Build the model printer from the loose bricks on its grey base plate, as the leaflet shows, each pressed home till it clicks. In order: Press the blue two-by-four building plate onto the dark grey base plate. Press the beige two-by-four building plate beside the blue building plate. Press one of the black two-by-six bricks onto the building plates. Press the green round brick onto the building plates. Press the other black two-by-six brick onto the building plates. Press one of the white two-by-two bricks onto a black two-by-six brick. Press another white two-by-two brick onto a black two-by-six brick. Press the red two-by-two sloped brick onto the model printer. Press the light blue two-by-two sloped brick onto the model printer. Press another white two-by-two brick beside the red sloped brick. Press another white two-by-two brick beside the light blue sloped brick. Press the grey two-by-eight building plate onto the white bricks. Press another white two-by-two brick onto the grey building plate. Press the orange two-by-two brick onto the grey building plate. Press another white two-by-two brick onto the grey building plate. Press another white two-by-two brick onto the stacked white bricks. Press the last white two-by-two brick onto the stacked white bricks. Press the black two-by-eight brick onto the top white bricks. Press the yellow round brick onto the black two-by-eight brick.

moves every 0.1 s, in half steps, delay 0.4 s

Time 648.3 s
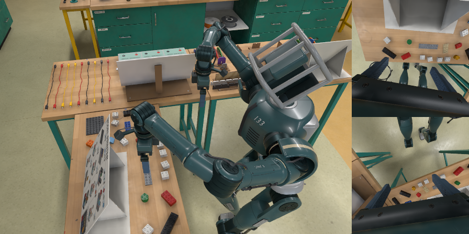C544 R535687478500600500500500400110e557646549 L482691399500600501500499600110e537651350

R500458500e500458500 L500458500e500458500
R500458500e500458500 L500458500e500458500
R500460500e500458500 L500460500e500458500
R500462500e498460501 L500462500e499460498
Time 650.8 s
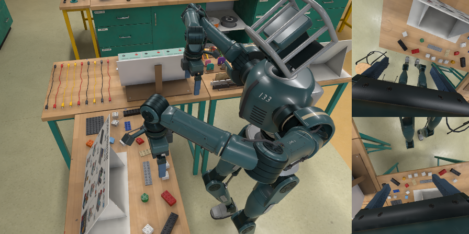C544 R522665468500600500528500404110e523623543 L494669378499600501471499596110e561628347

B507471580
B507472577
B507474574
B506476568
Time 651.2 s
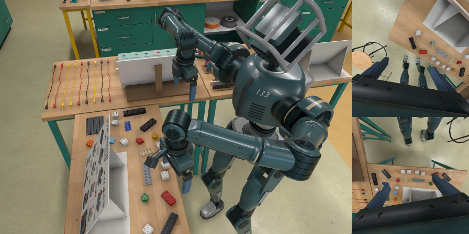C544 R514665457500600500551500414110e497623530 L508669363499600501449499586110e581628349

B505478562
B505481554
B504484546
B503487536
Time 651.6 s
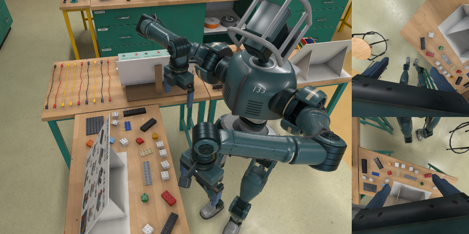C544 R508665444500600500571500429110e472623508 L527669352499600500429499570110e603628357

B502490527
B501494517
hold
hold
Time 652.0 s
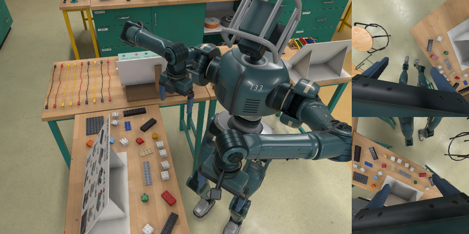C544 R507665436500600500581500441110e462623495 L539669347499600500419499559110e612628363

hold
hold
hold
hold
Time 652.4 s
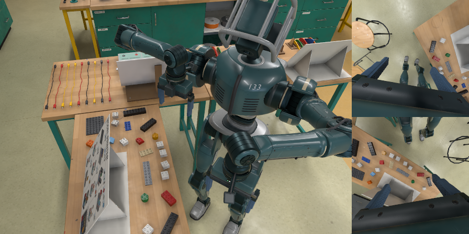C544 R507665434500600500583500444110e460623491 L542669346499600500417499555110e614628365

R498504497499504498500
R494512495499510496500
R488522491497516492500e486526505
R483530490497524490500e482538509
R478538487498532487500e480546513
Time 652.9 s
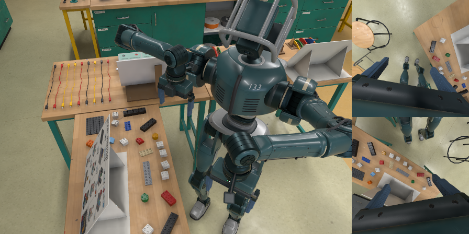C544 R507665433500600499583500444110e460623492 L543669346499600500417499555110e614628365

R474548485496540485500e479552518
R470556487496546485500e478560527
R466566491498552484500e480566533
R459574495501558482500e484566542
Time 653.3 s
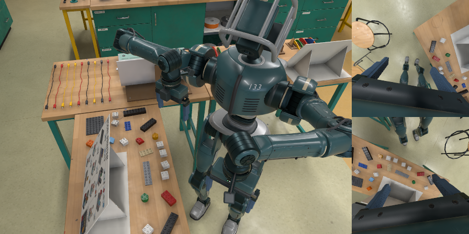C544 R503671431507600497572493431110e456630493 L542669346499600500417499555110e614628365

R454584499503564480500e488566551
R452590509505568484500e493568558
R450594520506572485500e501562564
R448598531509574488500e505556571
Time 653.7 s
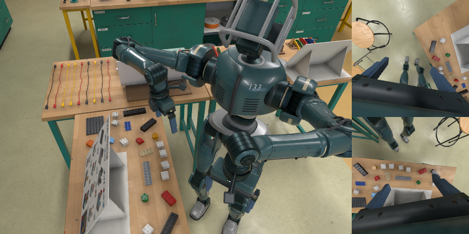C544 R496685429518598491540485410110e452643500 L542669346499600500417499555110e614628365

R447600542511574492500e512548573 Le500498500
R448600554512574493500e520534577
R449596565515574496500e525520576
R452590576517570500500e528510574
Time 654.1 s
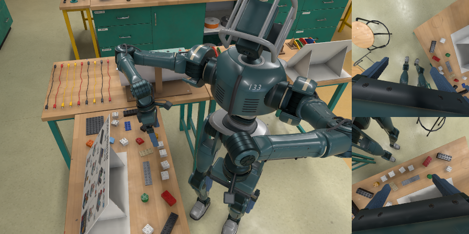C544 R487702432523596486495487401110e452654509 L542669346499600500417499555110e614628365

R455582583518566501500e529500566
R459574588518560504500e529492563
R463562590518554507500e529484556
R469552588516548508500e529480548
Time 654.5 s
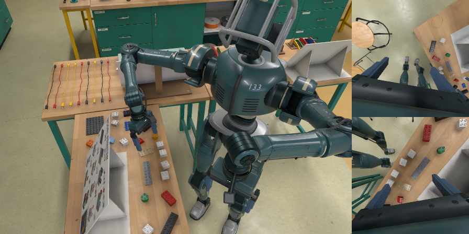C544 R477723444519597484444497417110e455661525 L542669346499600500417499555110e614628365

R472542583514542509500e524474539 Le500500500
R476534575513536510500e522474529
R480524567513530510500e518472524
R483516555509524508500e515474516
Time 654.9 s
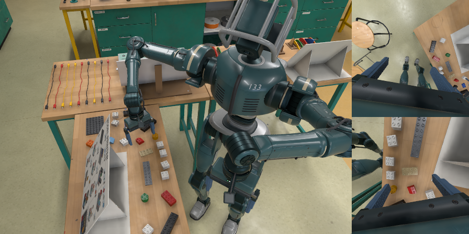C544 R468738463511599490415504448110e461660538 L542669346499600500417499555110e614628365

R489512543506518505500
R493508530505512504500
R496502515504506502500
R499500506
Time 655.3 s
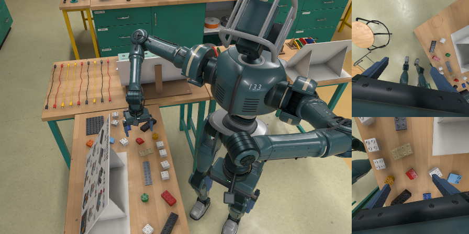C544 R464744478502600497404501471110e466655546 L542669346499600500417499555110e614628365

hold
hold
R492494509500500500460
R482490519500500500460
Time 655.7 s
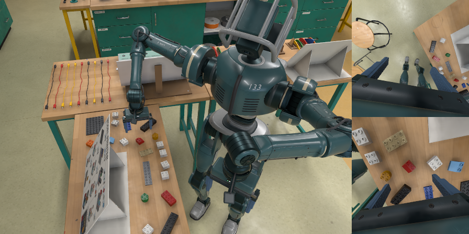C544 R462745483500600500402500479110e468652547 L542669346499600500417499555110e614628365

R464490539500500500460
R449498555500500500460
R440512567500500500460
R442524566500500500460
R449532555
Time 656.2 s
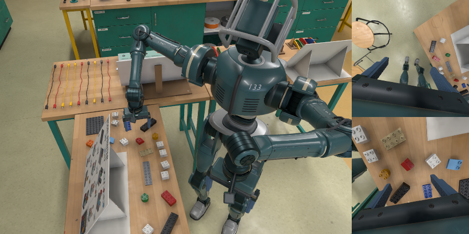C544 R461744485500600500402500479098e469650549 L542669346499600500417499555110e614628365

R461534541
R476530525
R488522514
hold
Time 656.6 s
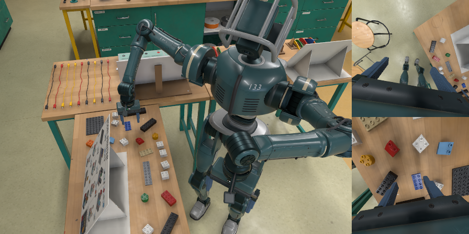C544 R448747499500600500402500479057e473645552 L542669346499600500417499555110e614628365

R501504502
hold
R500500500
R500502500
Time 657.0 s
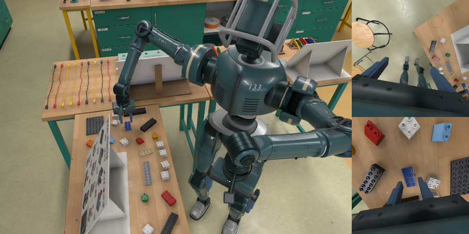C544 R443753504500600500402500479040e472646551 L542669346499600500417499555110e614628365

R503512498499498498500
R506524498499496498500
R504524499
R502518499
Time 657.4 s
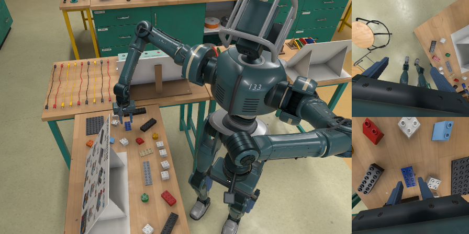C544 R443753504500600500402500479040e472646551 L542669346499600500417499555110e614628365

R502512499
R500508500
hold
hold
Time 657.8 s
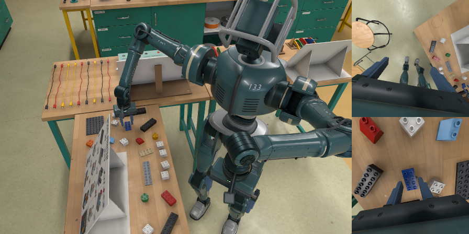C544 R444758504500600500403500477040e470648549 L542669346499600500417499555110e614628365

R500500500500500500460
hold
hold
hold
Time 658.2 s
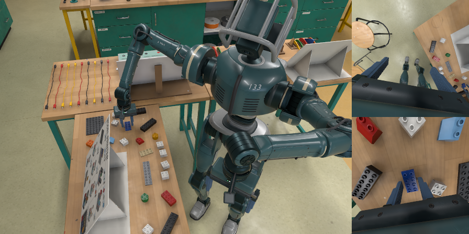C544 R444759504500600500403500477040e470649549 L542669346499600500417499555110e614628365

hold
hold
R500498500
R497486500
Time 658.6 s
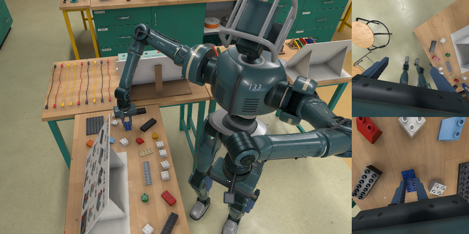C544 R444759504500600500403500477025e470649549 L542669346499600500417499555110e614628365

R487470500
R463454500
R438446501
R418450501
R409464498
R402478499
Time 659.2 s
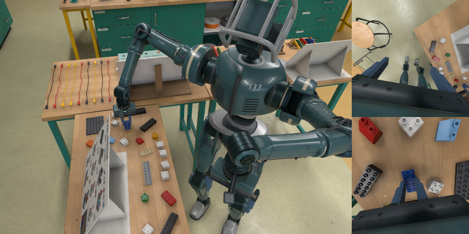C544 R442755504500600500403500477025e471647550 L542669346499600500417499555110e614628365

R400488500499500498500
R400502500
R404514499498500501500
R417528499
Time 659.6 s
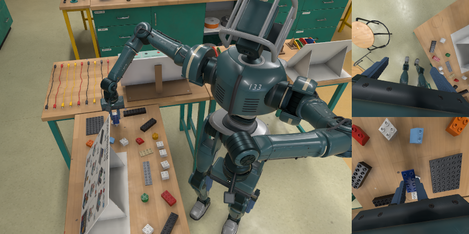C544 R427746504500600500403500477025e470649549 L543669346499600500417499555110e614628365

R436538501
R461536501
R481528502
hold
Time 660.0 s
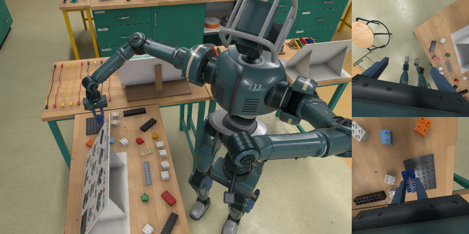C544 R406746504501600499403501477025e463658541 L542669346499600500417499555110e614628365

R498506501
hold
hold
R496504501
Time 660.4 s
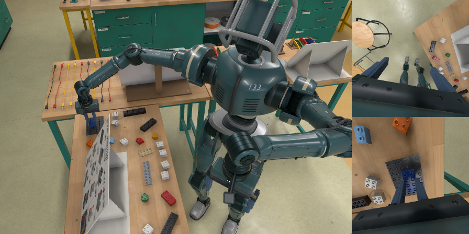C544 R397753504501600499403500477025e459666533 L542669346499600500417499555110e614628365

R492508499501498502500
R493510498
R497510500
hold
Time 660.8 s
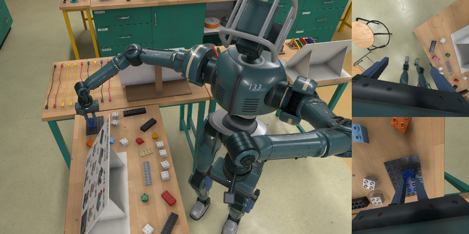C544 R396753504500600500403500477025e459667532 L542669346499600500417499555110e614628365

hold
R500502500
hold
hold
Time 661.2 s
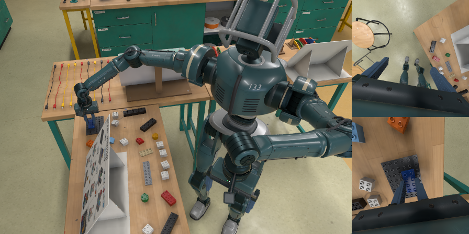C544 R395755504500600500403500476025e458668531 L542669346499600500417499555110e614628365

hold
R502502499502500499500
R502506499
R500506500
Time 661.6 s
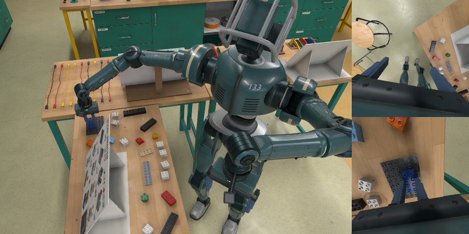C544 R395756504499600500403500476025e458669531 L542669346499600500417499555110e614628365

R500504503
R500502503
R498502501
R498504497
R499510496
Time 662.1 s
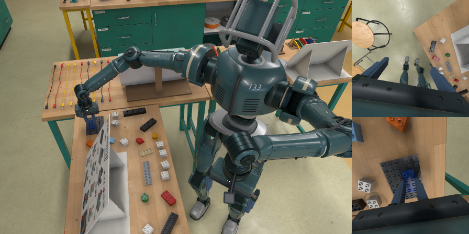C544 R395756504500600501403500476025e458669530 L542669346499600500417499555110e614628365

R502520499
R502528499
R503534500
R502532499
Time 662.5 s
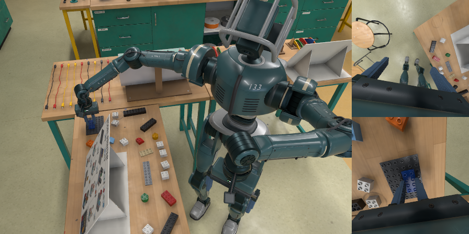C544 R395756504500600501403500476025e458669530 L543669346499600500417499555110e614628365

R502526499
R502514499
R502504499
R502502499
